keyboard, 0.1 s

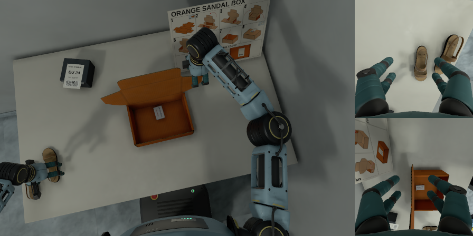R 68 854 355, 0 100 0, 23 0 -97, 56, tips 19 -36 131, 19 36 132, -19 37 131, -19 -36 131. L -507 1005 3, 1 100 1, -94 1 -34, 80, tips 19 48 131, 19 -49 131, -19 -48 131, -19 48 131. Base. Camera 1118, 0 98 22, 100 0 0

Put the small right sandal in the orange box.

L> a2 s1
